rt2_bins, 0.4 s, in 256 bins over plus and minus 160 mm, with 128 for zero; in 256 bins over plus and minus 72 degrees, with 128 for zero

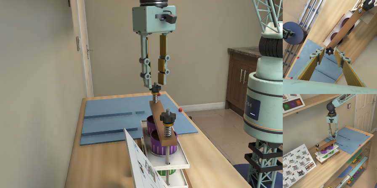R 778 337 274, -1 0 -100, 91 42 -1, 50. Camera 957 1106 486, -16 -93 -32, -98 17 -3

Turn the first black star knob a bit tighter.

0 128 128 114 128 128 128 183
